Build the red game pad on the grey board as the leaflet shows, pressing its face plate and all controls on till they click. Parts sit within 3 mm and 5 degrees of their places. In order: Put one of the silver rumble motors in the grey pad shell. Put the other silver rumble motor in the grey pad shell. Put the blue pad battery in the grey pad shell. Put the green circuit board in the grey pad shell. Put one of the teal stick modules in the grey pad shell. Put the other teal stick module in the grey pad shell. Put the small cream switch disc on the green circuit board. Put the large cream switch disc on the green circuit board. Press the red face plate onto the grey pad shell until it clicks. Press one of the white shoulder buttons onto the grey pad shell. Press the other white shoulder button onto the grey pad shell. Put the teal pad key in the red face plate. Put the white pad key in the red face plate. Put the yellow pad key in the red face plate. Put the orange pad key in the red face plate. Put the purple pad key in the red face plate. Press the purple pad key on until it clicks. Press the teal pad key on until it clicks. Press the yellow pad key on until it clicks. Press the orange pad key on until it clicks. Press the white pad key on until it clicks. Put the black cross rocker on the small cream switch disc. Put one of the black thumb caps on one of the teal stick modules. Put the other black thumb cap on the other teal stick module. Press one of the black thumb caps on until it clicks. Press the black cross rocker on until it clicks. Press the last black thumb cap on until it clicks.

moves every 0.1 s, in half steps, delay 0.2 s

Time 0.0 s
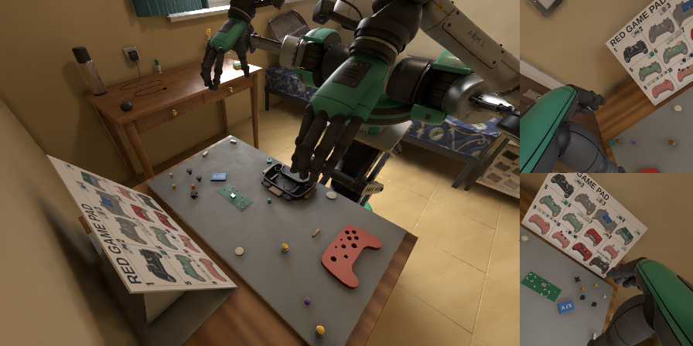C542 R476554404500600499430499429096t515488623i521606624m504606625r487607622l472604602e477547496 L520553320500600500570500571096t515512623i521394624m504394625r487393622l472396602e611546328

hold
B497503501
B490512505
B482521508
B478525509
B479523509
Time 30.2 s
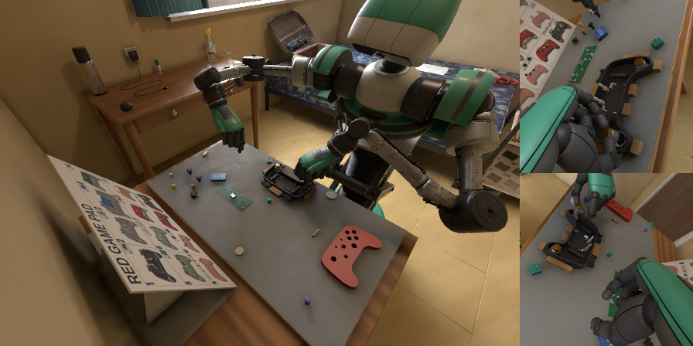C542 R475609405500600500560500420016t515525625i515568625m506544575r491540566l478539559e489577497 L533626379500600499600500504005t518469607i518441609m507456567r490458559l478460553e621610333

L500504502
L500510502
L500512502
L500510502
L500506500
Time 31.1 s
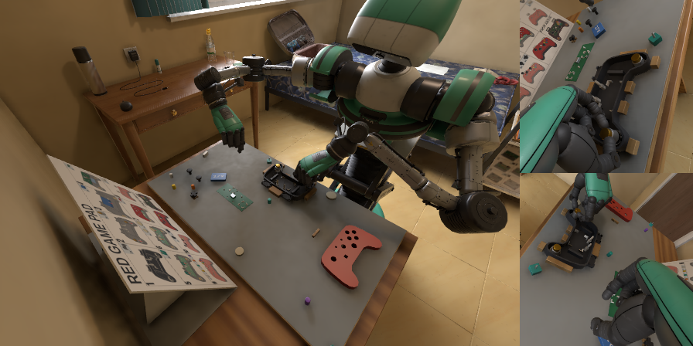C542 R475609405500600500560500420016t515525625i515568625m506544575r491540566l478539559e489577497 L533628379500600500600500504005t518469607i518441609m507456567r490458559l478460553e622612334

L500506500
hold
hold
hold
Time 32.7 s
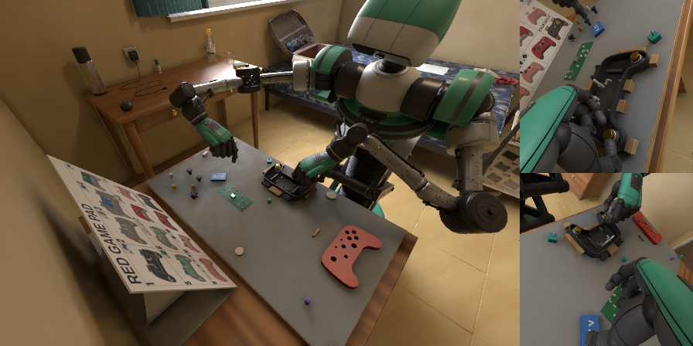C542 R464614398500600500590500457041t515508625i515585625m506544575r491540566l478539559e484580475 L533629379500600500600500504011t518472607i518435608m507456573r490458562l478460556e622612334

R481516487500466502500 L509452459500528500500
R485518488500468502500 L515450431500540500500r500500502
R489518491500472502500 L518450412500544500500r500501501
R493516495502478502500 L519454404502544500500r500501501l501501501
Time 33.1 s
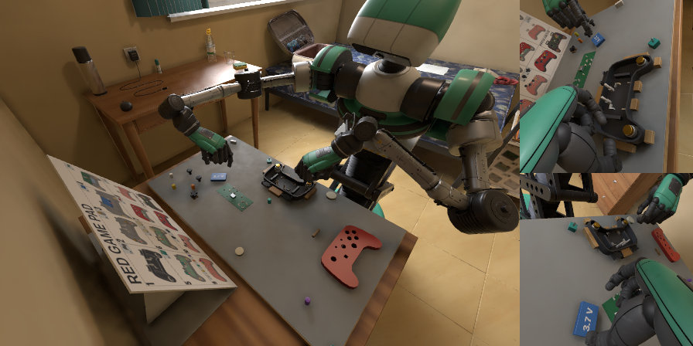C542 R460619395501600499598499482041t515508625i515585625m506544575r491540566l478539559e485579461 L534620373500600499599500487011t518471607i518435608m507456574r490458564l478460558e624608331

R496514499502486500500 L518464408502542500500r500501501
R500512500500492500500 L517474415500536500500
L513482433500528500500
L510490455500520500500
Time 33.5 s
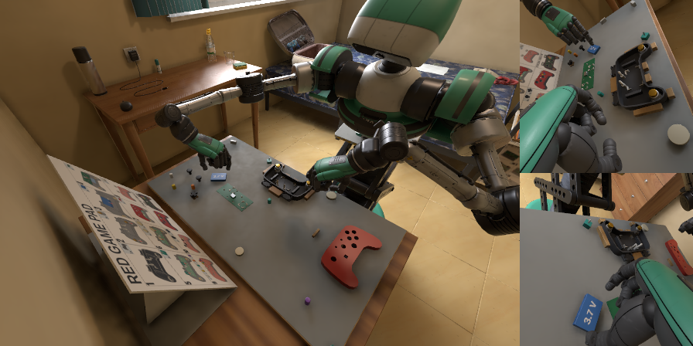C542 R458622394501600500600499497041t515508625i515585625m506544575r491540566l478539559e486580453 L539611353500600500590500456011t518471607i518435608m507456574r490460566l479461559e632602327

L505496476
hold
hold
hold
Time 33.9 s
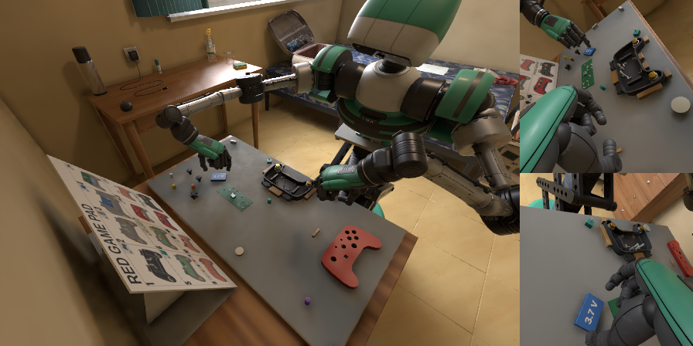C542 R458623394500600500600500498041t515508625i515585625m506544575r491540566l478539559e486580453 L540609344500600500584500446011t518471607i518435608m507456574r490460566l479461559e633600327

R500510500
R500520498
R500524498502498500500
R500522500
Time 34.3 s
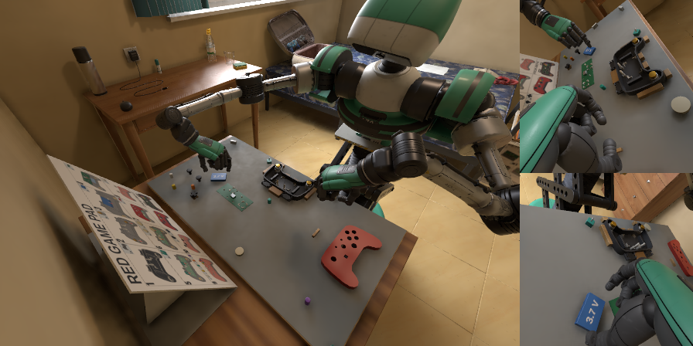C542 R458623394500600500600500498041t515508625i515585625m506544575r491540566l478539559e486580453 L540609344500600500584500446011t518471607i518435608m507456574r490460566l479461559e633600327

R502520500
R502518500
R500514500
R500508500
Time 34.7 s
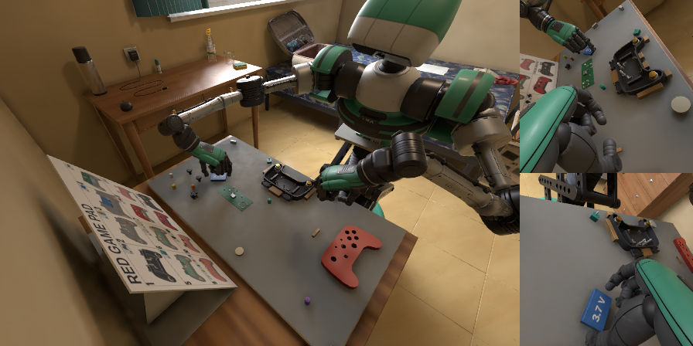C542 R458629394500600501600500498041t515508625i515585625m506544575r491540566l478539559e487582452 L540609344500600500584500446011t518471607i518435608m507456574r490460566l479461559e633600327

R500504500
hold
hold
Rt500504500i500495500
hold
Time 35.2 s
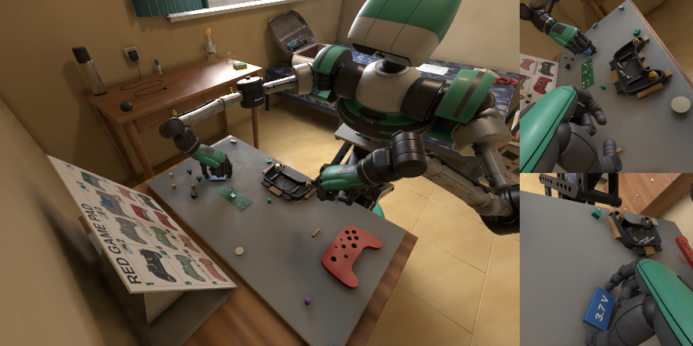C542 R458631394500600500600500499039t515509625i515584625m506544575r491540566l478539559e487583452 L540609344500600500584500446011t518471607i518435608m507456574r490460566l479461559e633600327

hold
Rt500503500i500495500
Rt500503500i500495500
Rt500503500i500495500
Rt500503500i500495500
Rt500504500i500495500
Ri500499500
Rt500503500i500496500m500500499
Rt500507499i501492499m500500497r499501498l501501499
Rt501511498i502487498r500500497l501501497
R500496500m500500497
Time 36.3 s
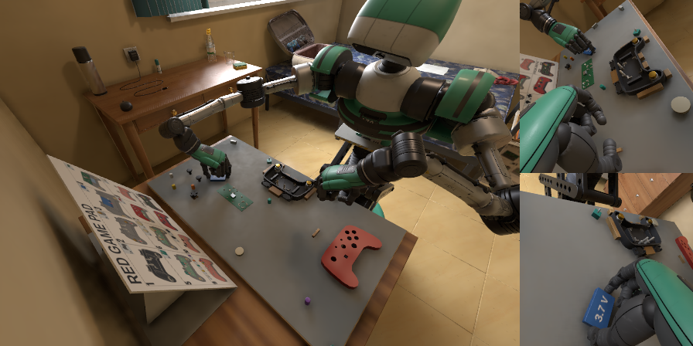C542 R458631394500600500600500499032t515514625i514579626m506544574r491540566l478539559e487583452 L540609344500600500584500446011t518471607i518435608m507456574r490460566l479461559e633600327

R500488500t501512498i502487498m500500497r500500497l501500497
R500476500m500500497r500500497l500500498
R502466500t501512499m500500497l500500498
R506460501500504500500m500500497r500500497l500500498
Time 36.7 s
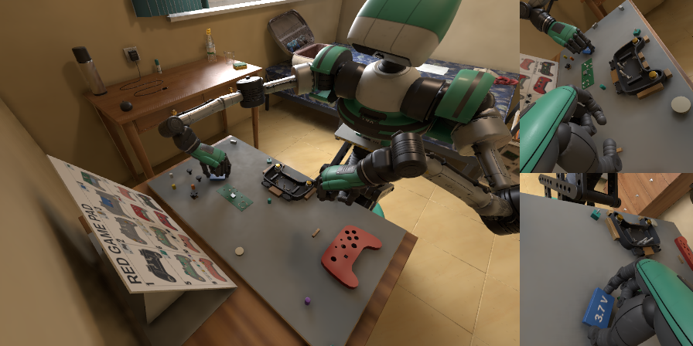C542 R458629394500600501600500498030t515515624i516577625m506544570r490540562l479540556e487583452 L540609344500600500584500446011t518471607i518435608m507456574r490460566l479461559e633600327

R516458498500512500500e493484525
R539462493498522500500m500500497r500501497l500501498
R568472487498530500500
R593482484500534498500i500488498m500500497l500501498
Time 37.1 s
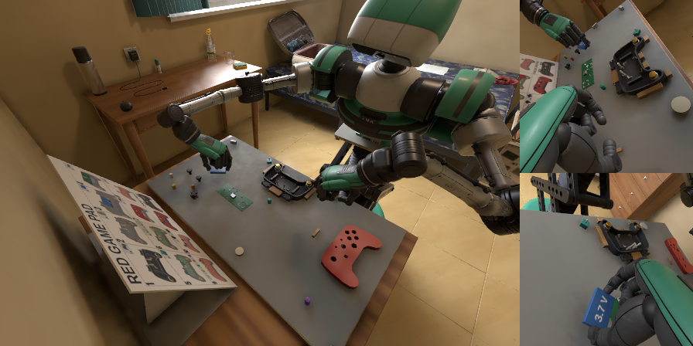C542 R460622393500600500600500494030t515515624i516577625m506544567r490540559l479540554e486580454 L540609344500600500584500446011t518471607i518435608m507456574r490460566l479461559e633600327

R605486483500534498500m500501498r499501499
R607492484498532498500e500504561
R607498482498532498500e501500551
R609502482498534498500m500501499r500501499l500501499
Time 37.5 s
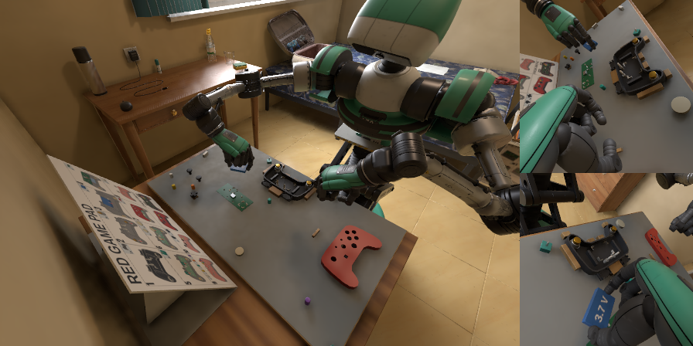C542 R481617390499600500595501468031t515515624i515577625m506544564r490541557l478541551e484582469 L540609344500600500584500446011t518471607i518435608m507456574r490460566l479461559e633600327

R609506482500534498500
R599510483498532498500
R585514485498530498500
R562520490498526498500
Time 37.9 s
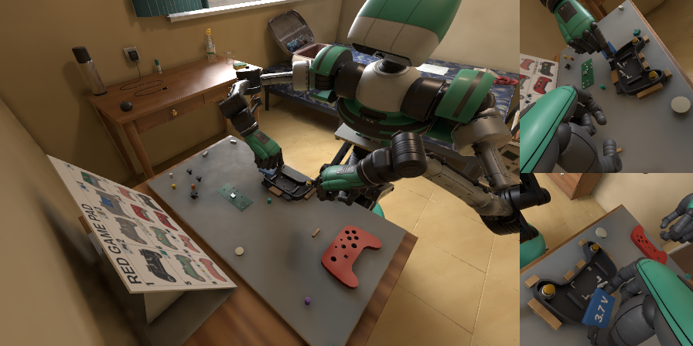C542 R504618386499600501584501446031t515515624i514577625m506546563r490542556l478542551e485582478 L540609344500600500584500446011t518471607i518435608m507456574r490460566l479461559e633600327

R535524494498520500500
R516524498500512500500
R506520499
R502514500
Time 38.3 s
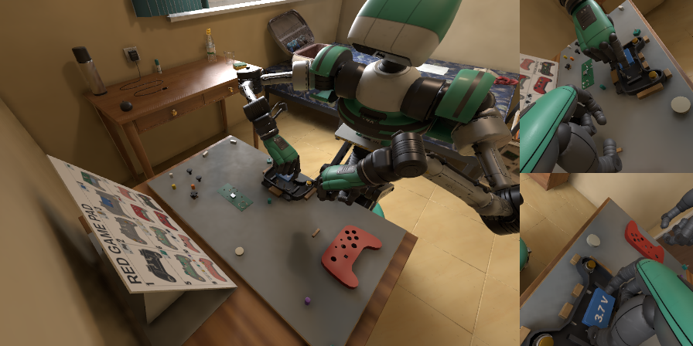C542 R515623384499600500573501432031t515515624i514577625m506546563r490542556l478542551e485584481 L540609344500600500584500446011t518471607i518435608m507456574r490460566l479461559e633600327

hold
R500500500498500500500
hold
hold
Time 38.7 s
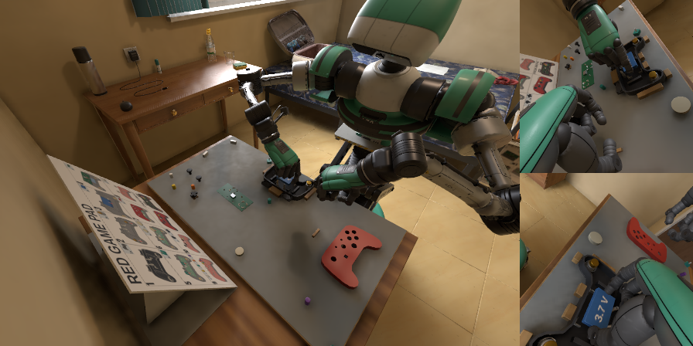C542 R515625384499600500573501431031t515515624i514577625m506546563r490542556l478542551e485585481 L540609344500600500584500446011t518471607i518435608m507456574r490460566l479461559e633600327

R502504500
R502512500e500496500
R502512500
R500506500
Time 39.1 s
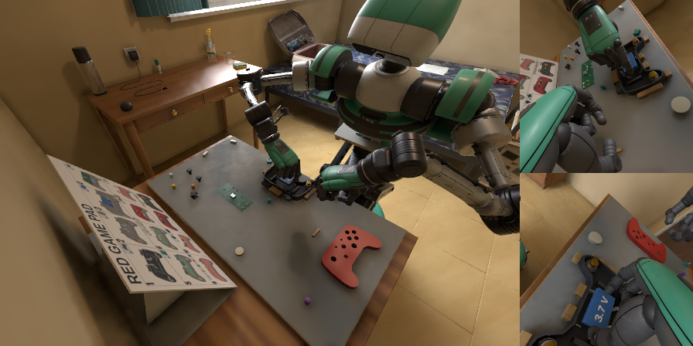C542 R516626384500600500573500431031t515515624i514577625m506546563r490542556l478542551e485585481 L540609344500600500584500446011t518471607i518435608m507456574r490460566l479461559e633600327

R500508502
R500506502
R500506500
R500506500
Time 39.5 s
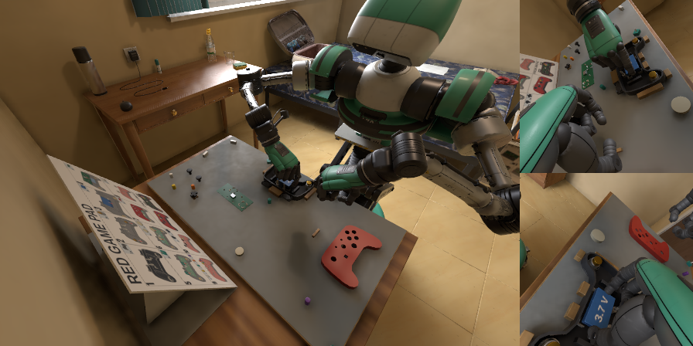C542 R516628384500600500573500431031t515515624i514577625m506546563r490542556l478542551e485585481 L540609344500600500584500446011t518471607i518435608m507456574r490460566l479461559e633600327

R502506500
R502506500
R500504500
hold
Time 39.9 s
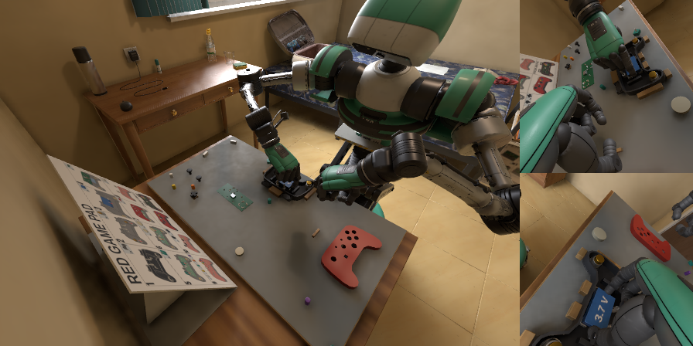C542 R516630384500600500573500431031t515515624i514577625m506546563r490542556l478542551e485585481 L540609344500600500584500446011t518471607i518435608m507456574r490460566l479461559e633600327

hold
Rt500509499i501491499r500501500
Rt500503500i500497500
Rt500499500i500501500r500499500
Rt500499500i500501500r500499500
Rt500499500i500501500
R500492500
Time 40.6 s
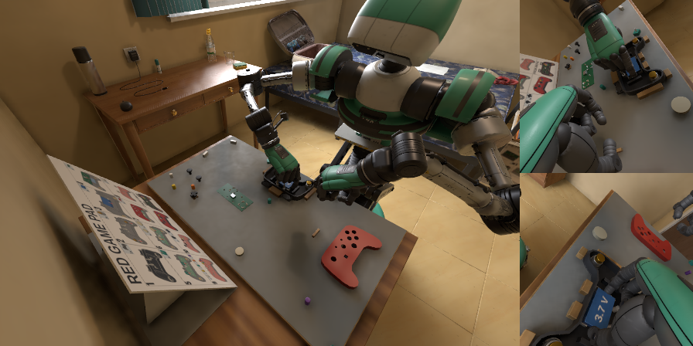C542 R516630384500600500573500431033t515514625i514578625m506546563r490543556l478542551e485585481 L540609344500600500584500446011t518471607i518435608m507456574r490460566l479461559e633600327

R500486500
R502480500
R502476502m500500501l500500501
R500472500i500501500m500499505r500498503l500500503
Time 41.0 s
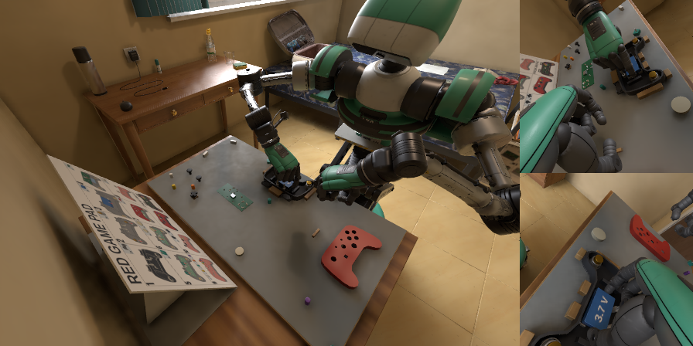C542 R516629384500600500573500431034t515513625i514579625m506546563r490542556l478542550e485585481 L540609344500600500584500446011t518471607i518435608m507456574r490460566l479461559e633600327

R500470500t500501500i501501500m500498507r500499506l500499503
R500480500m500498507r500499505l501498505
Rm500500506l500499503
Rm500500505r500500502l501498504
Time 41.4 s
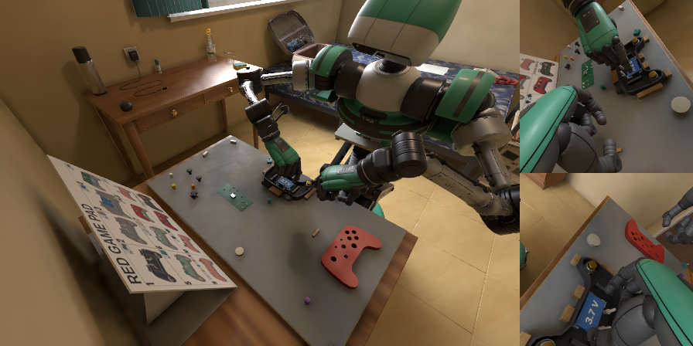C542 R516623384499600500573500431034t515513624i514580625m506544567r490540559l478542553e485584481 L540609344500600500584500446011t518471607i518435608m507456574r490460566l479461559e633600327

Rr500500502
Rr500500502l500500501
Rt500498501i500504501r500500502
Rt500490501i500512501r500500502l500501500
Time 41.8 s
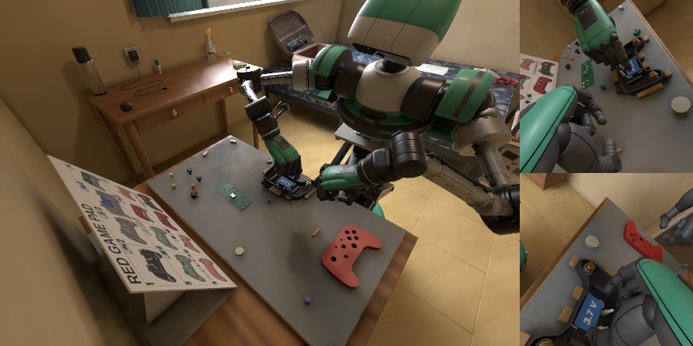C542 R516622384500600500573500431033t515513625i515580625m506544574r490540563l479539558e485583481 L540609344500600500584500446011t518471607i518435608m507456574r490460566l479461559e633600327

Rt500481500i500520500r500500502
Rt500478498i500520498l501500501
Rt500484497i500513497l500500501
hold
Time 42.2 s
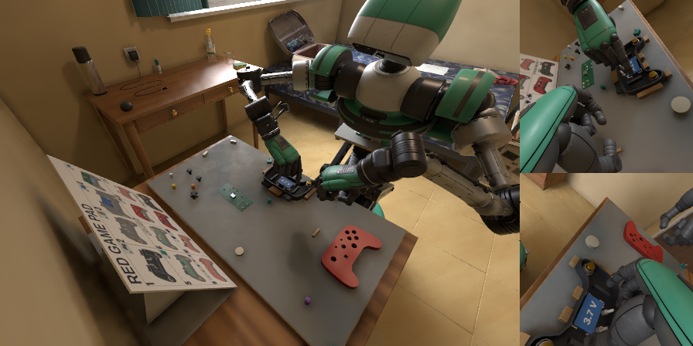C542 R516622384499600500573500431055t515500625i515597626m506544574r490540565l478540558e485583481 L540609344500600500584500446011t518471607i518435608m507456574r490460566l479461559e633600327

Rt500497499l500499501
hold
hold
R492496499500516500500t500511501i500496500
R484492496500534500500t500516501i500491500
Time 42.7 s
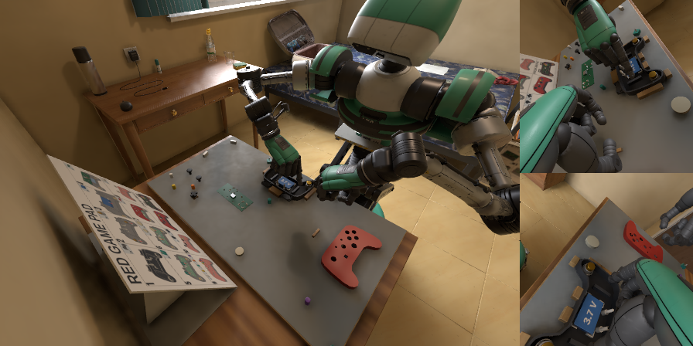C542 R516622384500600500573500431069t515488623i515601625m506544574r490540566l478539559e485583481 L540609344500600500584500446011t518471607i518435608m507456574r490460566l479461559e633600327

R477492493500540500500t500515498i500491500
R469494492500540500500t500512492
R459498489500544500500t501513484i500493491
R451498486500546500500t501510486i500490485e500488512
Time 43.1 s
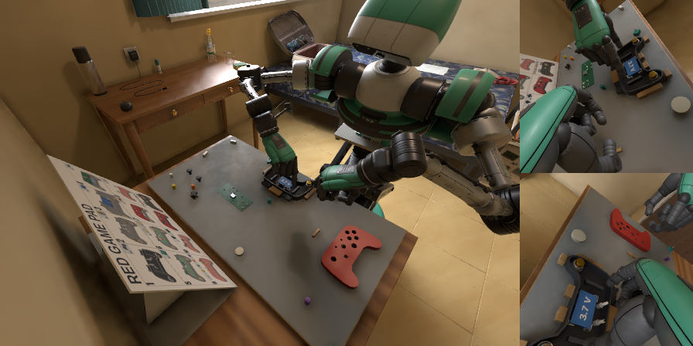C542 R513621383500600500561500421053t515500624i515593627m506544574r490540566l478539559e485582484 L540609344500600500584500446011t518471607i518435608m507456574r490460566l479461559e633600327

R447498485500548500500t501510490i501489483
R446498485500548500500t501511496i501491489
R446500483498548500500t500508499i501490496
R446502483500548502500t500504499i501490499
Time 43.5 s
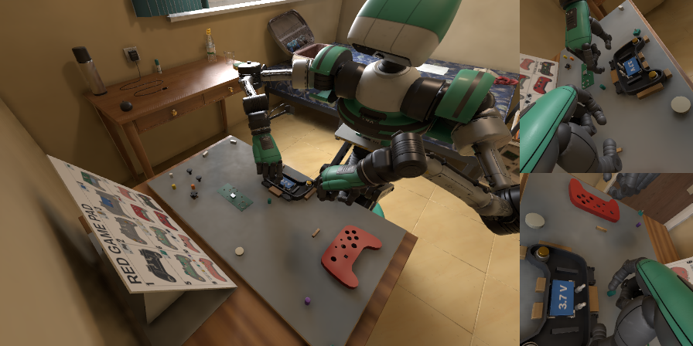C542 R504621381500600501531500405032t516515609i515581615m506544574r490540566l478539559e486580486 L540610344500600500584500446011t518471607i518435608m507456574r490460566l479461559e633600327

R446504485500546502500i501495500
R446504485500546502500t500499500i500495500
R446506485500548500500
R448506483500548500500t500503500i500498500
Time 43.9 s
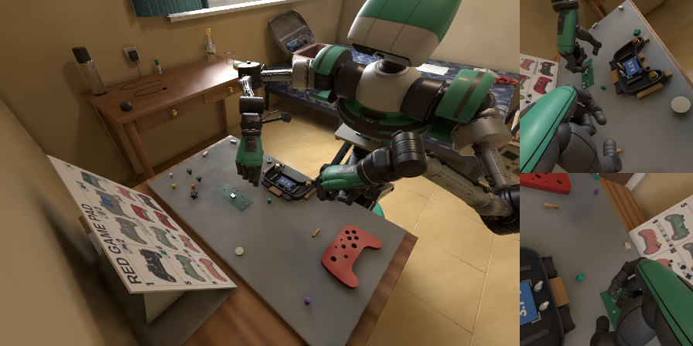C542 R490621376500600500491500400017t517524606i517569608m506544574r490540566l478539559e485580485 L540609344500600500584500446011t518471607i518435608m507456574r490460566l479461559e633600326

R451508486500548502500t501504500e497498475
R457510486500546502500t500502499i500498499e497498473
R465512489500544502500t500501500i500499500e497502473
R475516493500538500500i500499500e497506475
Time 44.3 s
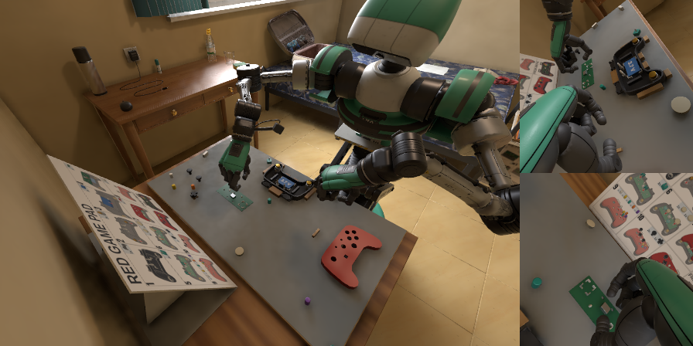C542 R480622373501600500460500408015t517525607i517566608m506544574r490540566l478539559e485581480 L540609344500600500584500446011t518471607i518435608m507456574r490460566l479461559e633600327

R485516494500528502500t500503499i500497499m500500498r500500499l501500499
R494516499500518502500t501501500i500501500m500500501r500500501l501500500
R500508500500508500500i500501500m500500501
Rm500500501r500500501l500500501
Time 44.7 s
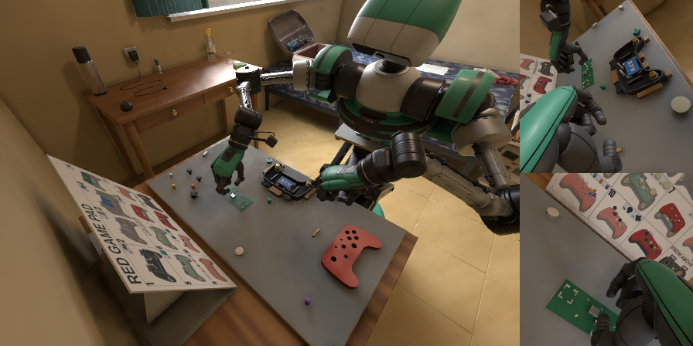C542 R472626371500600499432500426012t517527606i517565608m506544574r490540566l479539559e484582475 L540610344500600500584500446011t518471607i518435608m507456574r490460566l479461559e633600327

hold
hold
R502510502
R504520503502500500500
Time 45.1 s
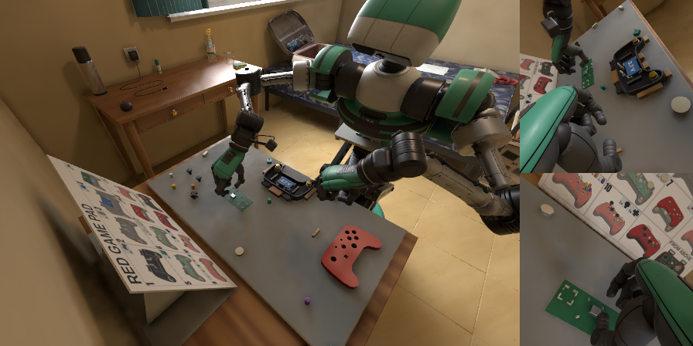C542 R472627371500600499430500429012t518528606i518566608m506543574r490540567l479539559e484582475 L540609344500600500584500446011t518471607i518435608m507456574r490460566l479461559e633600327

R502524502
R500524502
R500522502
R502518502
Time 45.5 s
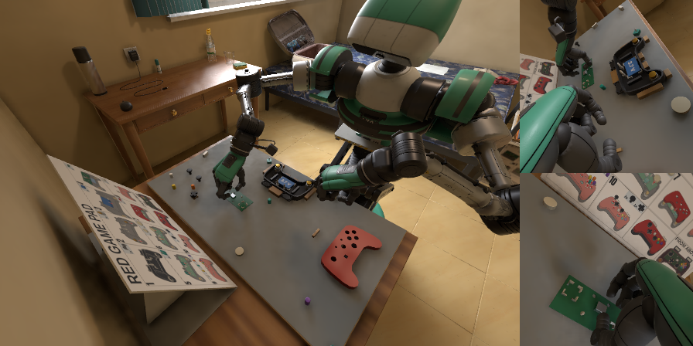C542 R473631371500600500430500429012t518528606i518566608m506543574r490540567l479539560e484583475 L540609344500600500584500446011t518471607i518435608m507456574r490460566l479461559e633600327

R502512500
R500508500
R500504500
hold
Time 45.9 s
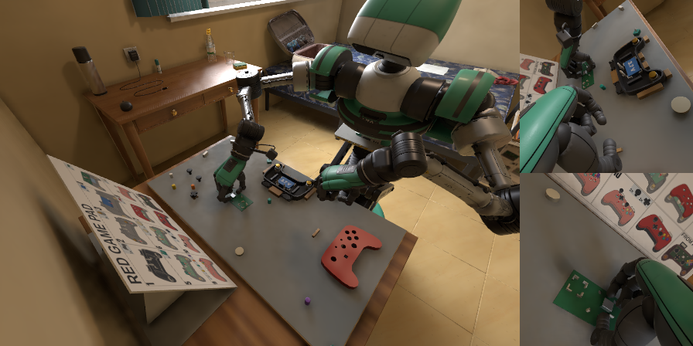C542 R473635371500600500430500429012t518528606i518566608m506543574r490540567l479539560e485585475 L540609344500600500584500446011t518471607i518435608m507456574r490460566l479461559e633600327

hold
Rt500505500i501496501
hold
Ri500496501
Rt500502500i500495500
Ri500495500
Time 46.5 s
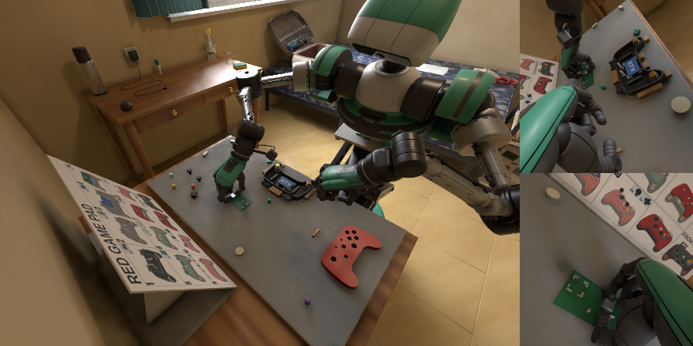C542 R473635371500600500430500429007t518531607i518563608m506543574r490540567l479539560e485585475 L540609344500600500584500446011t518471607i518435608m507456574r490460566l479461559e633600327

Rt500502500i501495500
Rt500503500i500501500
Rt500501500i499500500
Rt500501499i500498499r500500499
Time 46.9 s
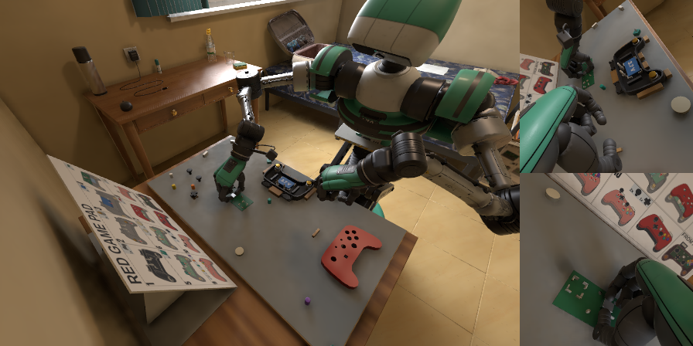C542 R473635371500600500430500429002t518533607i518558608m506543574r490540567l479539560e485585475 L540609344500600500584500446011t518471607i518435608m507456574r490460566l479461559e633600327

Rt500502498i501494498m500500497r500500497l500500498
Rt500504497i501493497l501500497
Rm500500497r500500497
R500498500t501506498i501494498m500500497r500500497l501501497
R500490500m500500497r500500497
R500480500m500500497r500500497l500500498
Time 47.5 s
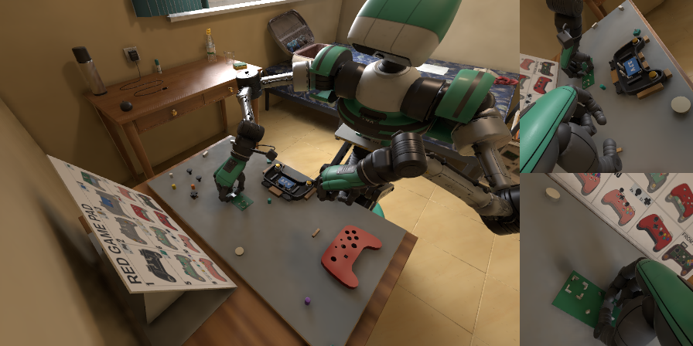C542 R473635371500600500430500429001t518534606i519557607m506543572r490540564l479539557e485585475 L540609344500600500584500446011t518471607i518435608m507456574r490460566l479461559e633600327

R500468500i501494497m500500497r500500497l500500498
R502460500
R506456503m500500497r500501497l500501498
R523458507500498502500e499480506
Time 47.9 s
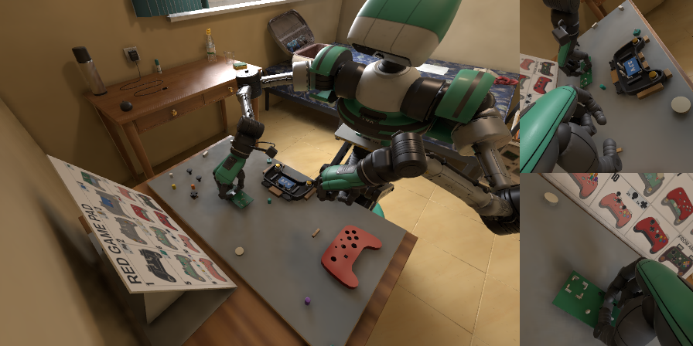C542 R473632371500600500430500429001t518534606i518557608m507544568r491540560l479540554e485584475 L540609344500600500584500446011t518471607i518435608m507456574r490460566l479461559e633600327

R553466513
R578476518498500502500m500501498r499501499l500501499
R592486524498500502500
R596492525
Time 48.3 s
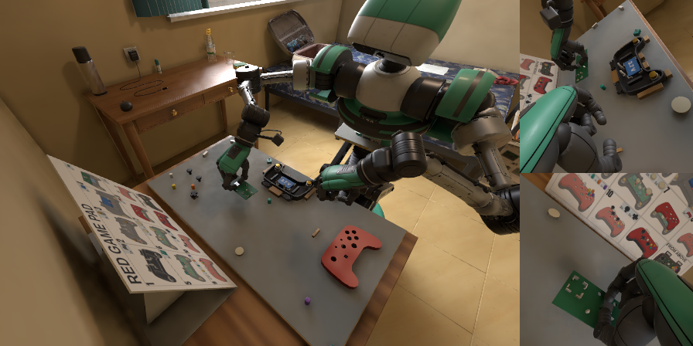C542 R476624372499600500430499428001t518534606i518557608m507544565r491541558l479540552e484581476 L540609344500600500584500446011t518471607i518435608m507456574r490460566l479461559e633599327

R596500525500498500500m500501499r500501499l500501499
R588504522498498500500e499500490
R572508518e498500488
R553510513500500500500e498504486
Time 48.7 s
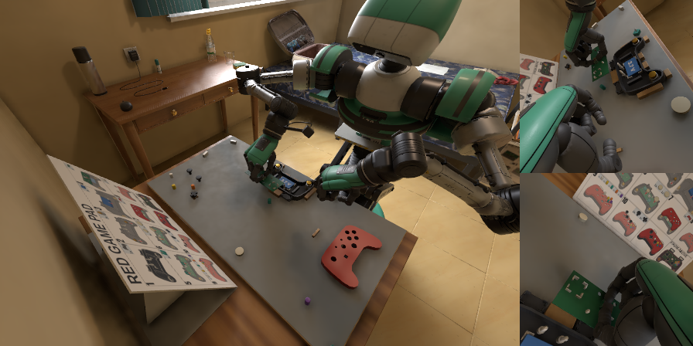C542 R498621378497600498431497428002t518534606i518557608m507545563r490542557l478542551e485581477 L540609344500600500584500446011t518471607i518435608m507456574r490460566l479461559e633600327

R537510509
R525510507
R516510504500498500500
R508508503
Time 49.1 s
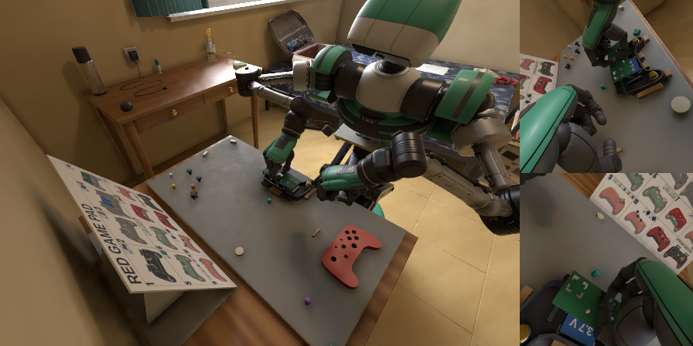C542 R511623381497600497431496428002t518534606i518557608m507545563r490542556l478542551e484582474 L540609344500600500584500446011t518471607i518435608m507456574r490460566l479461559e633600326

hold
R500500500
hold
hold
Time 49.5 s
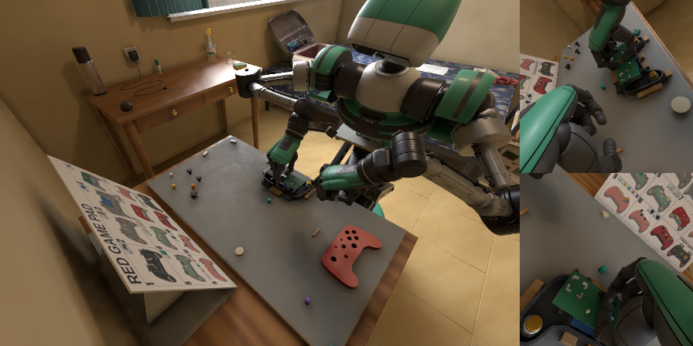C542 R513625382497600497431496427002t518534606i518557608m507545563r490542556l478542551e484583474 L540609344500600500584500446011t518471607i518435608m507456574r490460566l479461559e633600326

R500502500500498500500
R500504500500496500500
R498504502
R500504500
hold
R500500500
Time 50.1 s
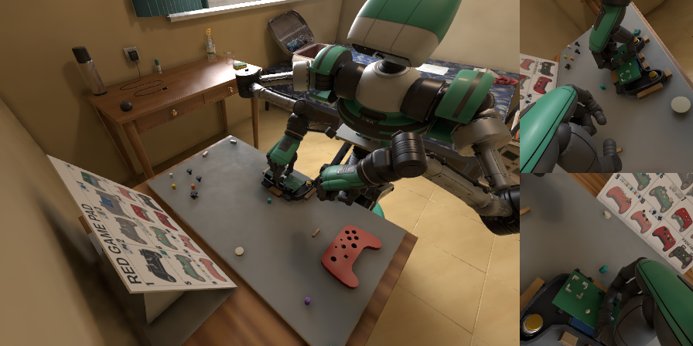C542 R513626382497600497433496426002t518534606i518557608m507545563r490542556l478542551e484583475 L540609344500600500584500446011t518471607i518435608m507456574r490460566l479461559e633600326

hold
hold
R502500500500498502500
R502502500
hold
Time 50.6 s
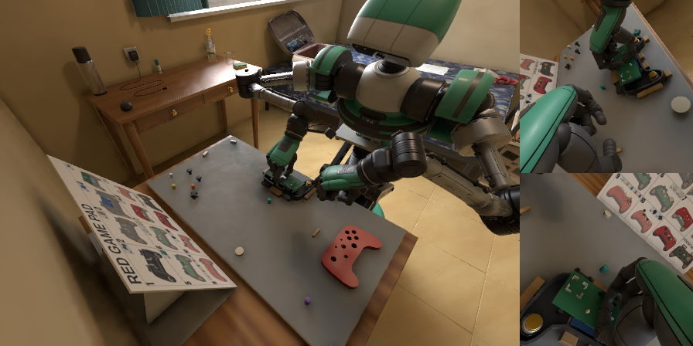C542 R513626382497600497433496426002t518534606i518557608m507545563r490542556l478542551e484583475 L540609344500600500584500446011t518471607i518435608m507456574r490460566l479461559e633600326

R500504502
R500506502
R500506500
hold
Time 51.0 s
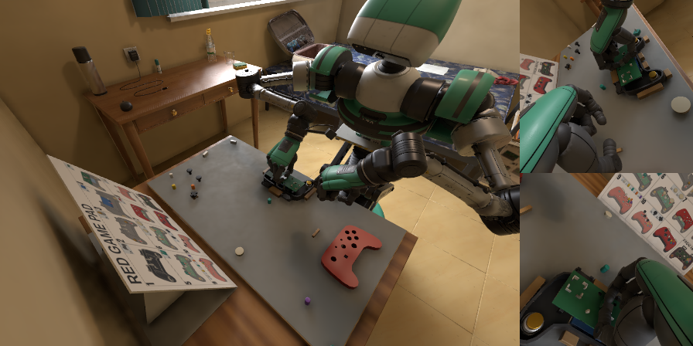C542 R513627382496600497433495426002t518534606i518557608m507545563r490542556l478542551e484583475 L540609344500600500584500446011t518471607i518435608m507456574r490460566l479461559e633600326

hold
hold
R500502502
R500506502
R502508500
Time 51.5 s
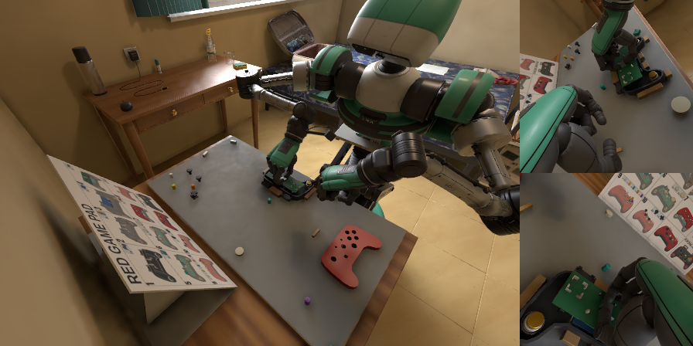C542 R513628382496600497433495426002t518534606i518557608m507545563r490542556l478542551e484584475 L540609344500600500584500446011t518471607i518435608m507456574r490460566l479461559e633600326

R502508500
R500508500
R500508500
R500506500
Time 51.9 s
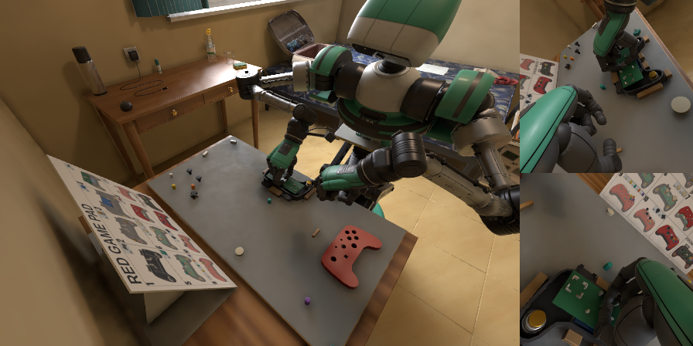C542 R513629382496600497433495426002t518534606i518557608m507545563r490542556l478542551e485585475 L540609344500600500584500446011t518471607i518435608m507456574r490460566l479461559e633600326

R500506500
hold
hold
hold
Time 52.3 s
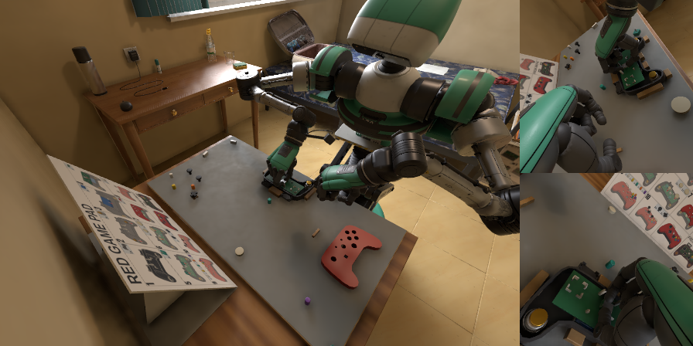C542 R513631382496600497433495426002t518534606i518557608m507545563r490542556l478542551e485585475 L540609344500600500584500446011t518471607i518435608m507456574r490460566l479461559e633600326

Lt500501501i500499502
Lt500507509i498491511
Lt501521517i497476517
Lt501532515i498467513
Lt499531508i500473505
Lt498520501i501484499
